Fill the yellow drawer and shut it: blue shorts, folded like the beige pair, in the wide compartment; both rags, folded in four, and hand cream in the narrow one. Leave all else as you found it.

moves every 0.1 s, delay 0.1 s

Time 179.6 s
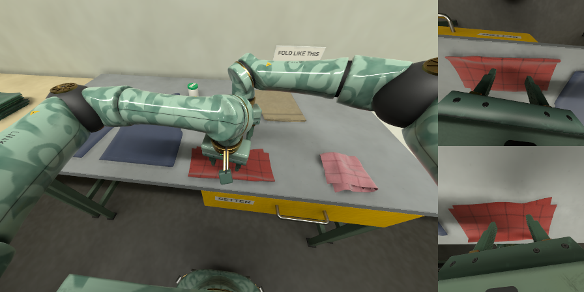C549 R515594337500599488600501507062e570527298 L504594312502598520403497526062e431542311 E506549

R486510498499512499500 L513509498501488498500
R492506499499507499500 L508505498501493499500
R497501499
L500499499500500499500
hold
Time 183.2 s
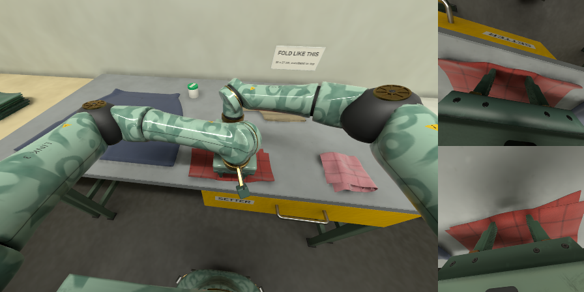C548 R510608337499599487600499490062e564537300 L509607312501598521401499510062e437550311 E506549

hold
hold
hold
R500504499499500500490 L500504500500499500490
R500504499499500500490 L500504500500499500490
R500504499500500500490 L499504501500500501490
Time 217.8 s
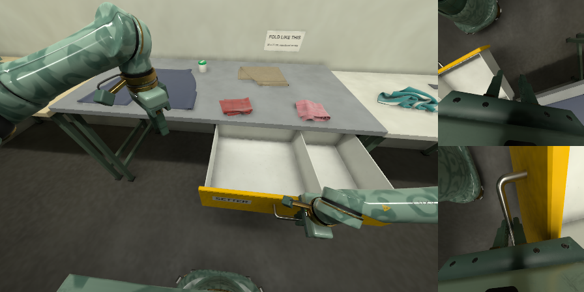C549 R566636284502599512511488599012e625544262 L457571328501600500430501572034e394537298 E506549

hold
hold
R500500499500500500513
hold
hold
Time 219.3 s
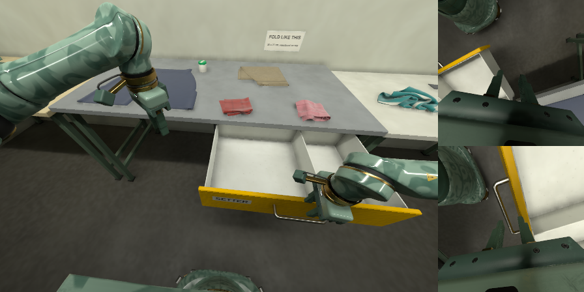C549 R567612288501600505523495597030e628534257 L457571328501600500430501572034e394537298 E506549

R496470519497515501500e492482510
R494475519499515500500e490485513
R493477519500516500500
R493477519500516500503
R493477519500516500500
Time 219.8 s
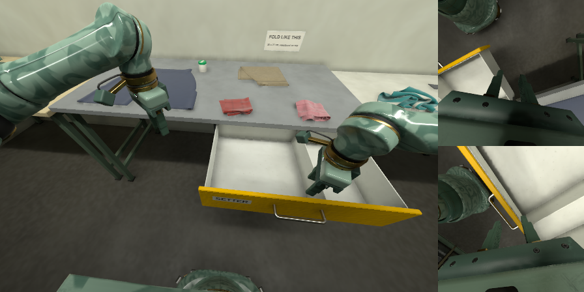C549 R564596299500600501550500586045e625525261 L457571328501600500430501572034e394537298 E506549

R493477518500516500500
R493477518500516500500
R493477519500516500503
R494477519500516500500
R494477518500515500500
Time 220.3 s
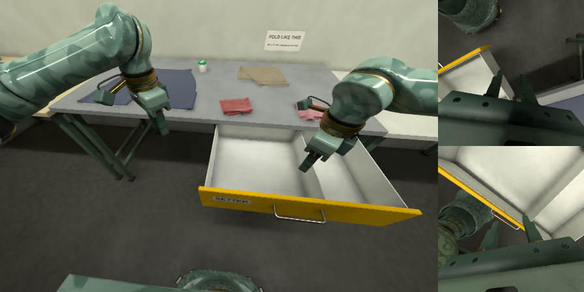C549 R561584309500600500574500567048e619520267 L457571328501600500430501572034e394537298 E506549

R493477518500515500500
R494482514500512500500
R498492506501506500500
R500498501501501500503
hold
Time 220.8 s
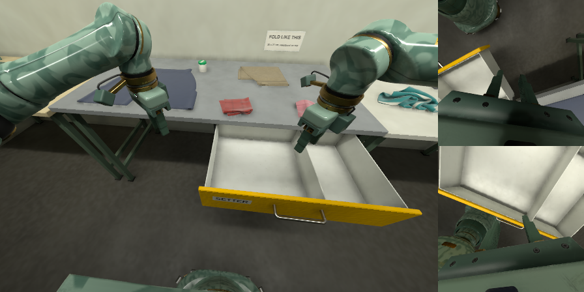C549 R558576316500600500586500551048e615516271 L457571328501600500430501572034e394537298 E506549

hold
R500500499500500500500
hold
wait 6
B501502499
R501499500 B503510498
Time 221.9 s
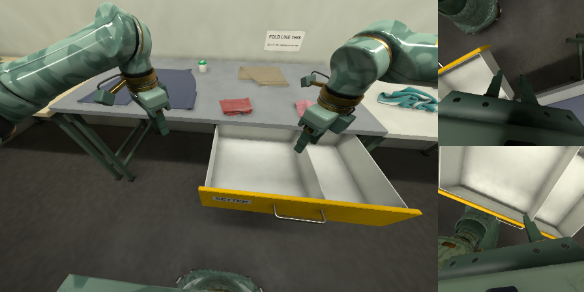C549 R558576316500600500586500551051e615516271 L457571328501600500430501572034e394537298 E506549

B505520497
B509530495
B512540493
B514548491
B516554490
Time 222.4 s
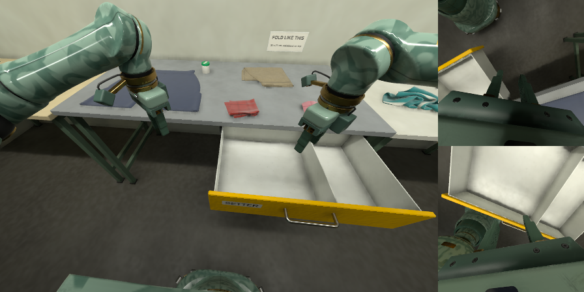C549 R558576316500600500586500551051e614516271 L457571328500600500430500572034e394537299 E506549

B518559489
R499500500 B519562488
B519564488
B518563489
B518560489
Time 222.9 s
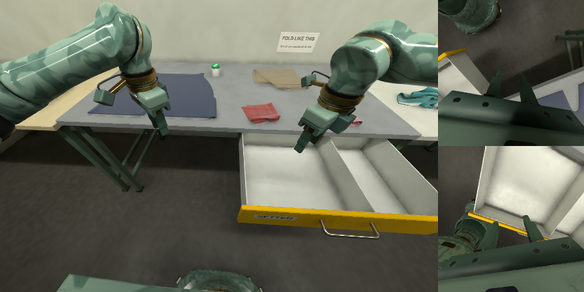C549 R559576316500600500586500551051e615516271 L457571328501600500430501572034e394537298 E506549

B517557490
B515551491
B513543492
B510534494
B507524496
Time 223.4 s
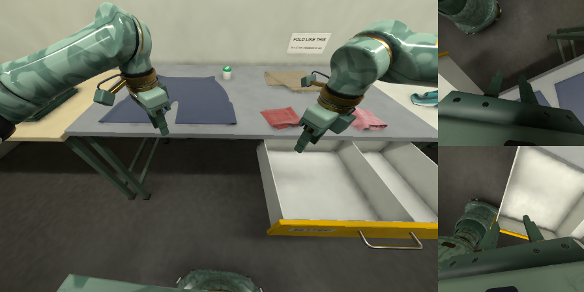C549 R559576316500600500586500551051e615516271 L457571328501600500430501572034e395537298 E506549

B504513498
hold
B501501499
B503502498
B505503497
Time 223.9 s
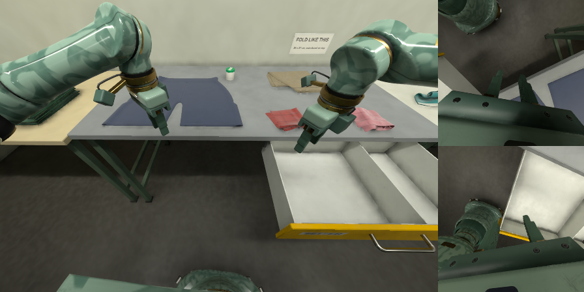C548 R558576316500600500586500551051e614516271 L457571328501600500430501572034e394537299 E506549

B507503496
B509504495
B510506494
B512507493
B514507492
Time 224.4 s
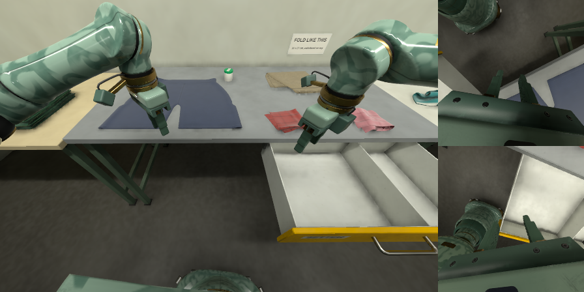C549 R558576316500600500586500551051e614516271 L457571328501600500430501572034e394537298 E506549

B515508491
B516510490
B518510490
B519511490
B520512489
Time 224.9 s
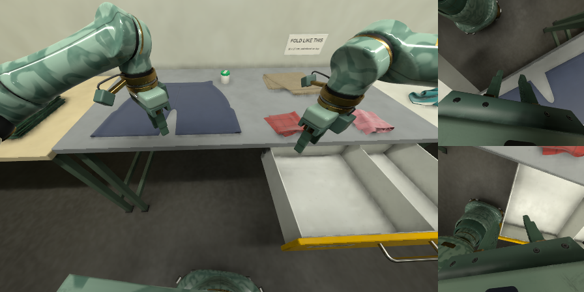C548 R559576316500600500586500551051e615516271 L457571328501600500430501572034e394537299 E506549

B521512487
B522512487
B523513487
B524513486
B524513486
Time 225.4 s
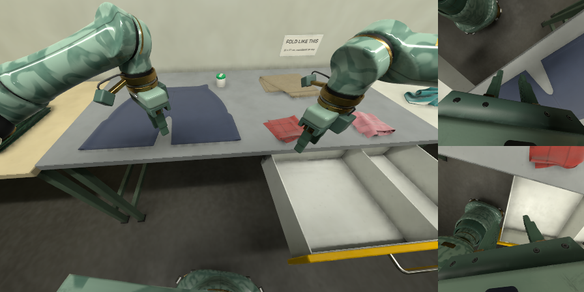C549 R558576316500600500586500551051e615516271 L457571328501600500430501572034e394537298 E506549

B525514486
B525514486
B525514486
B525514486
B524514486
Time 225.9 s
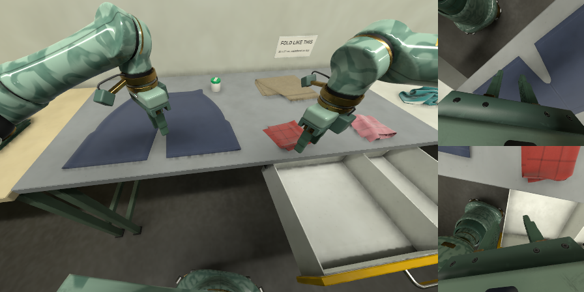C549 R559576316500600500586500551051e615516271 L457571328501600500430501572034e394537298 E506549

B524513486
B524513486
B523513487
B522513487
B522512488
